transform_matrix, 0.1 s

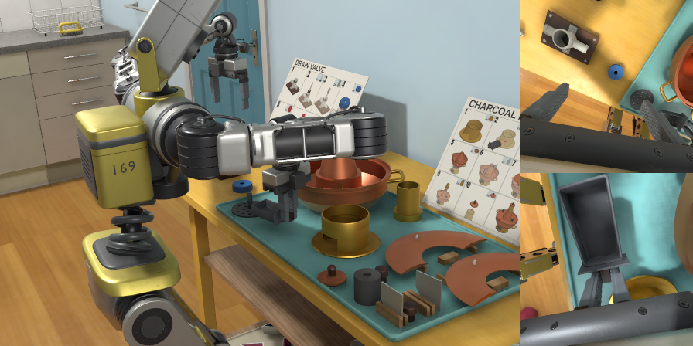R 315 -10 59, 1 0 -100, 96 29 1, 15. L 337 370 248, 0 0 -100, 31 -95 0, 110. Base. Camera -314 -1312 712, 37 86 -35, 91 -42 -6
right matrix: -0.291 0.957 0.006 0.315 0.957 0.291 -0.001 -0.010 -0.003 0.005 -1.000 0.059; gripper: 0.015
left matrix: 0.951 0.311 0.003 0.337 0.311 -0.951 -0.003 0.370 0.002 0.004 -1.000 0.248; gripper: 0.110
base: 0.000 0.000 0.000

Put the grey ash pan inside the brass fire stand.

right matrix: -0.129 0.992 0.001 0.303 0.992 0.129 0.001 -0.017 0.000 0.001 -1.000 0.062; gripper: 0.000
